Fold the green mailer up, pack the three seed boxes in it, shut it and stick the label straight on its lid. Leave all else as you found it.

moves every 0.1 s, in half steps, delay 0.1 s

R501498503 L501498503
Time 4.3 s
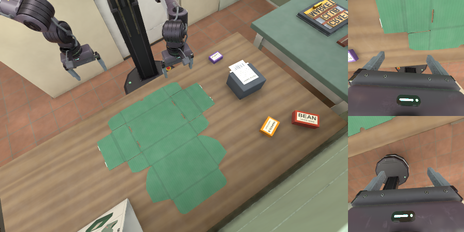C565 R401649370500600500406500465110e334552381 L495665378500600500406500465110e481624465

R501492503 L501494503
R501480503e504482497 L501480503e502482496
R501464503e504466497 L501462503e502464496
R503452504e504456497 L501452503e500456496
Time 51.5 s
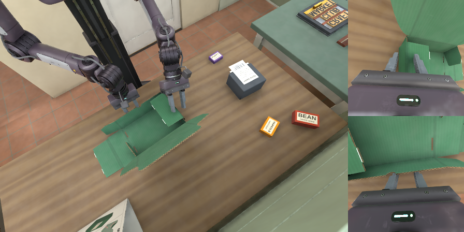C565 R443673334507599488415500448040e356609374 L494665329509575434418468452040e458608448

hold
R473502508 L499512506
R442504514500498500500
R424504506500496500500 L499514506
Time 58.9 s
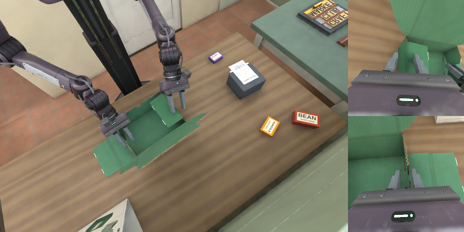C565 R441677299537575446418500443024e345605366 L494665329509574434418468453041e458608448

R501498503500500500496
hold
R499500502500500500496
R500500500
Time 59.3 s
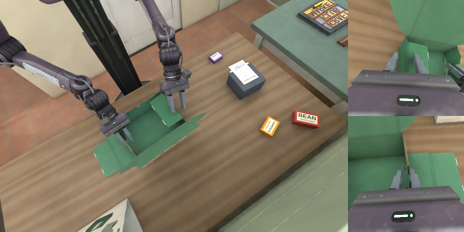C565 R441677299537575446418500443016e345605366 L494665329509574434418468453041e458608448

R500500500500500500496
hold
R502500501500500500497
hold
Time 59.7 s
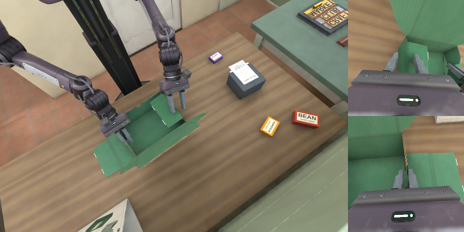C565 R441677299537575446418500443009e345605366 L494665329509574434418468453041e458608448

R501498503500500500497
hold
R500498500500500500497
hold
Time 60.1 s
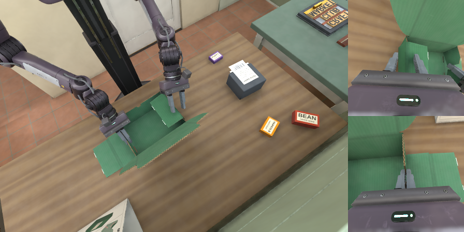C565 R441677299537575446418500443003e345605366 L494665329509575434418468453041e458608448

hold
R500498500499500502505
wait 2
R502504501504500502500
R501510503511500506500
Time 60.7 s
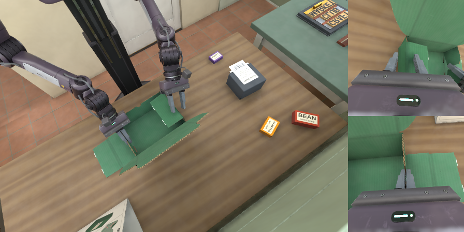C565 R441677298537575446418500443003e345605366 L494665329509574434418468453041e458608448

R498516504517500511500
R498524504523500517505
R497528505524500518500
R497528505523500517500
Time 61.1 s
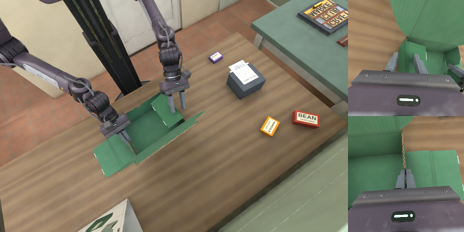C565 R441680299531584455418500443003e349606365 L494666329509575434418468452040e458608448

R496530507519500515500
R496530507517500511500
R496526507511500508500
R496520507
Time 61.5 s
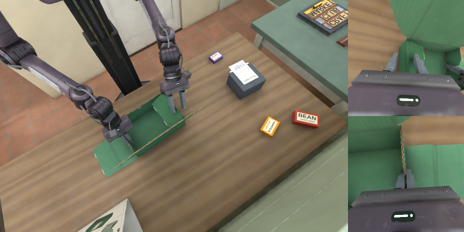C565 R441683299524591466418500443003e355607365 L494666329509575435418468452040e459608448

hold
hold
L499510506
L495512509504498502500
L492514511503496504500
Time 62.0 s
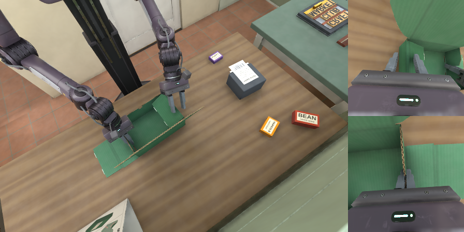C565 R441683299524591466418500443003e355607364 L494666329509575434419468451040e458608448

L488514514504496505500
L491514513504496505500
L492514511503496504500
L492514511503496504500
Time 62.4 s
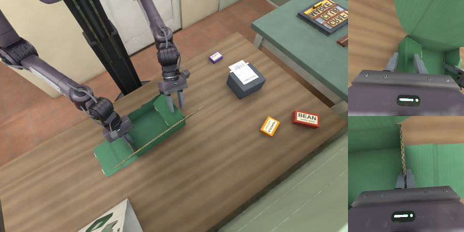C565 R441683299524591466418500443003e355607364 L492668331509575435422465449040e456608449

L489514512503498504500
L490512510503498504500
L492514507504500505500
L492516502
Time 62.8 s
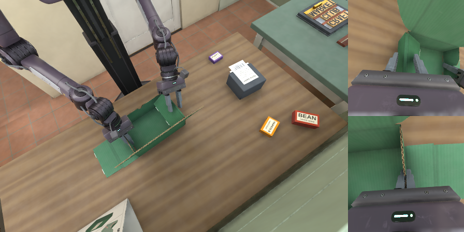C565 R441683299524591466418500443003e355607364 L490669332508575435424463447040e454608449

L491516500504502502500
L491516500504502502500
L493514501
L496516503506502497500
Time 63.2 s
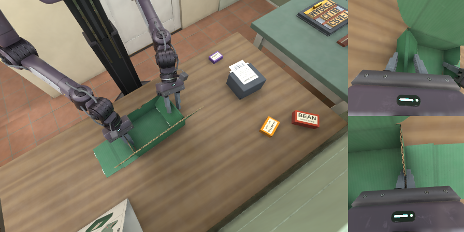C565 R441683299524591466418500443003e355607365 L489671331507576435424462447040e454608448

L498518504510502494500
L500518504513502493500
L500518504511502492500
L500516504512500491500
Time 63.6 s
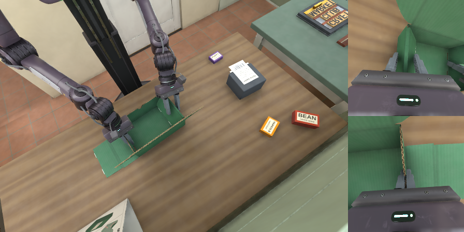C565 R441683299524591466418500443003e355607365 L488674331510580440422469446040e456608447

L500516504513500489500
L501516503513502489500
L501516503513502489500
L501514503512500491500
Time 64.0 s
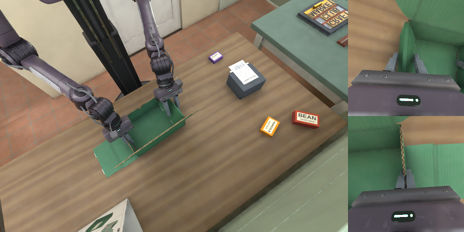C565 R441683299524591466418500443003e355607365 L488677331516584448419480444040e459609445

L499512502510500490500
L500512500510500490500
L502514501512500491500
L501512503513500489500
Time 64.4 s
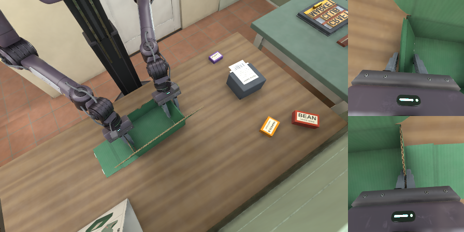C565 R441683299524591466418500443003e355607365 L488680331522586454418491443040e463609442

L501510503511500488500
L501510503508500489500
L500510500507500492500
L498508499
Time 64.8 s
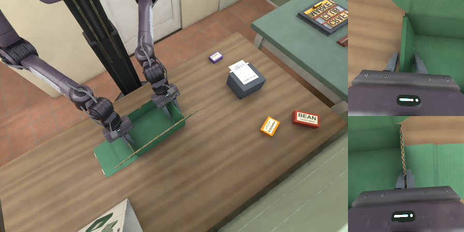C565 R441683299524591466418500443003e355607364 L488681332528588461418501443040e466609439

L498506499
hold
L500504500498500499460
L510502499496498498500
L521498500494498499500
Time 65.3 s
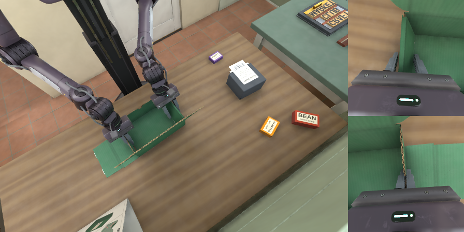C565 R441683299524591466418500443003e355607364 L488681332528587461418501443040e466609439

L519496499
L513498500
hold
hold
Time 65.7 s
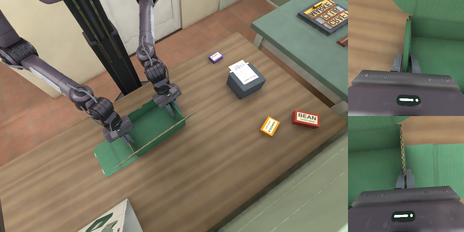C565 R441683299523591466418500443003e355607365 L491680332529587459418500443009e466609440

hold
L498510499498500499497
L497522501
L496532503
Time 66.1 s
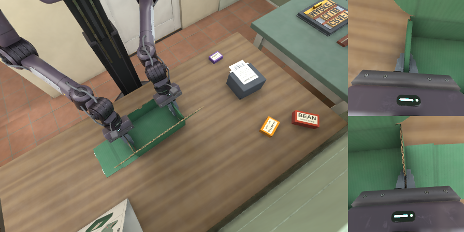C565 R441683299523591466418500443003e355607364 L491680332529587459418500443009e466609439

L494540506
L493546508500500500507
L493550510
L493544510500500500507
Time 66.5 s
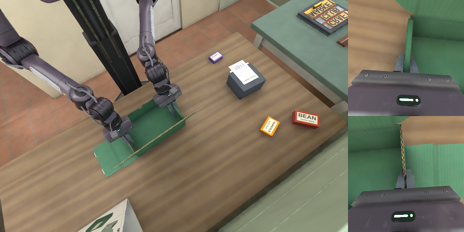C565 R441683299523591466418500443003e356607364 L491682332529587459418500442010e466609439

hold
hold
R497514505503500504537 L496528507496500498490
R497510505 L497518505
R498504504 L497516505
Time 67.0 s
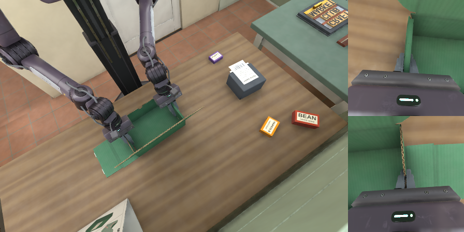C565 R441683299523591466418500443003e355608364 L491682332528587460418500442010e466610439

R498500504
R498496504
R503486504
R501460503
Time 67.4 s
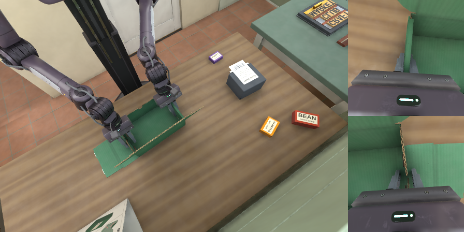C565 R441682299522592467418499443040e355608365 L491682332528587460418500442009e466610439

R498434504
R494418503504500502500
R487416500507500504500
R460432478509500505500
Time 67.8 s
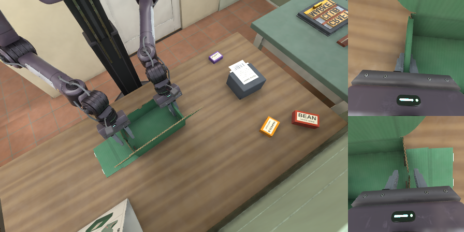C565 R440667300521592469418500443040e354608368 L491682332528587460418500442009e466609439

R428456456507500504500
R409482441506500506500
R402502438508500507500
R404516434506500506500
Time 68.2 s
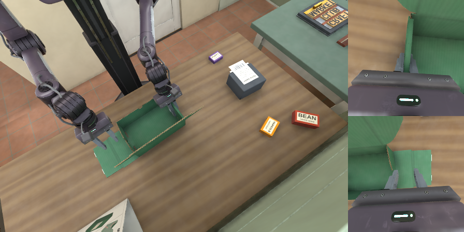C565 R424659289518595474418500443040e363609376 L491682332528587460418500442009e466609439

R407528436506502506500
R411540438506502506500
R422554446507500504500
R452568467507500504500
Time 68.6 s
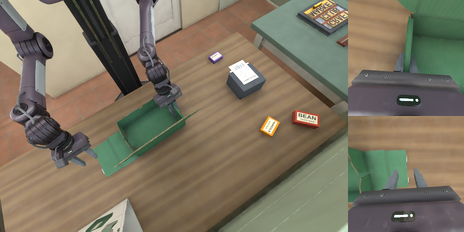C565 R406665277515596478418500443040e366609371 L491682332528587460418500442009e466609440

R481570490506500506500
R496544500
R501512503
R503500504
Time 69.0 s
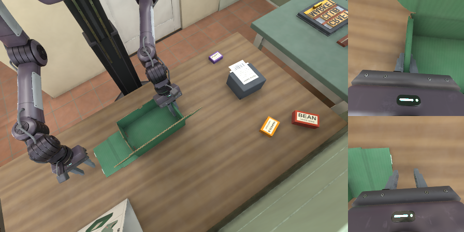C565 R400679272512598483418500442040e364608364 L491682332528587460418500443009e466609440

hold
R502502501
R501514503500502500500
R501528503
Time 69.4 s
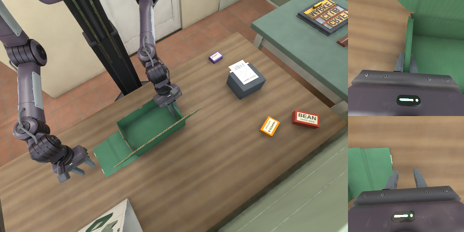C565 R400679272512598483418500443040e363608363 L491682332528587460418500443009e466609439

R502526505
R506516506
R516508513
R524498518
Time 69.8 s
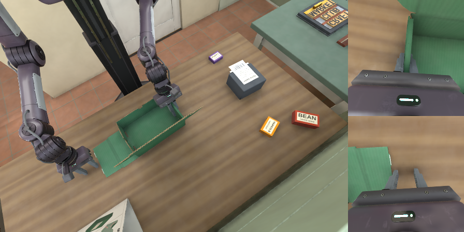C565 R400684273512598483418500443040e362608363 L491682332528587460418500443009e466609439

R524486515
R515472510
R517464514
R522462519
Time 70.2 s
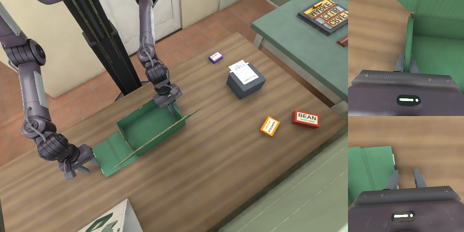C565 R403680274511598482417499444038e363609365 L491682332528587461418500442009e466609439

R527460521
R527464521
R503488504
R475516487
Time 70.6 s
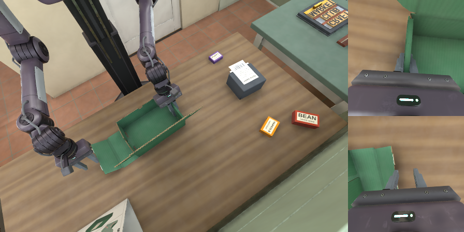C565 R406672277511598482417499444039e365609367 L491682332528587460418500442009e466609439

R468538480
R475544484
R484528491
R496508500
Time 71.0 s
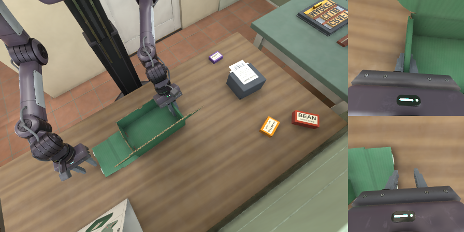C565 R400680273512598483418500443040e364609364 L491682332528588460418500442009e466609440

hold
R501498503
Re491498491
Re478494481
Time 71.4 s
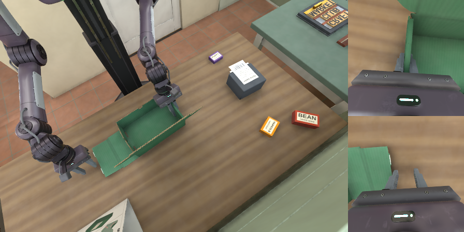C565 R400680273512598483418500443040e363608363 L491682332528588460418500442009e466609439

R500498500e469492474
Re464490469
Re462486466
Re463482464
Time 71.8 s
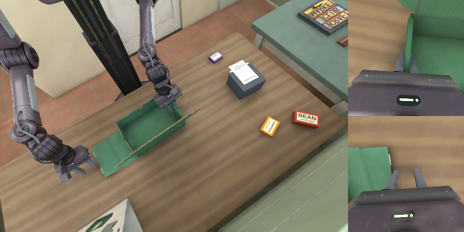C565 R400680273512598482418500443040e355606357 L491682332528588461418500443009e466610439

R502500501e465480463
R504510505e476486473
R508522507
R513516509502500496500
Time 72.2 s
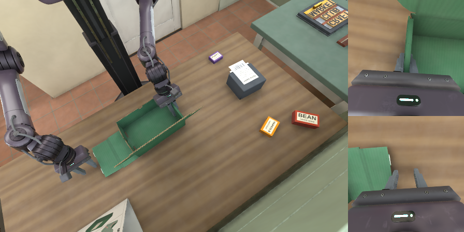C565 R401682273512598483418500443040e350603352 L491682332528588461418500443009e466610439

R517500511505500491500e507500495
R522476514507500483500e507502499
R525456516509500475500
R537470524508500473500
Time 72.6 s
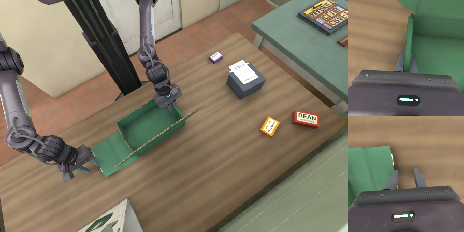C565 R404680275520597486418509444039e351604352 L491682332528588461418500442009e466610439

R546498532505500473500
R557518538503500479500 L496514503
R566526547502500483500
R558514540501502478500
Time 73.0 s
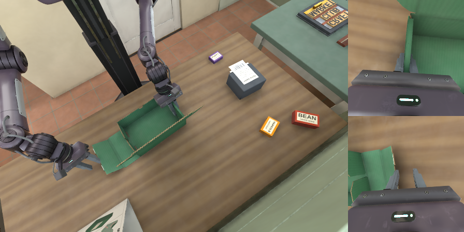C565 R412679280537592490421526445040e353606357 L491682333528588461418500442009e466610440

R530474512496506470500
R522458510494508469500
R526452512493508471500
R532450517494508474500
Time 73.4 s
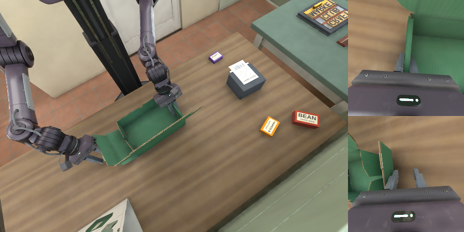C565 R419674284554583485425540448040e353607365 L491682333528588461418500443009e466610440

R539452521495510475500
R547456526497508480500
R554462531495508484500
R558474536496506486500
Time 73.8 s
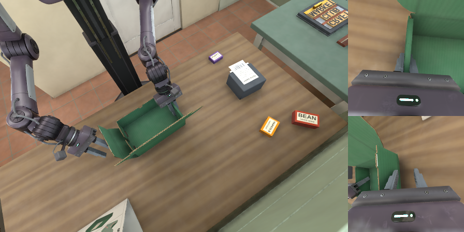C565 R428663289566572478429551451040e355608375 L491682333527588461418500442009e466609440

R560490537497504489500
R554502534
R545512531499502497500
R532522524497500501500
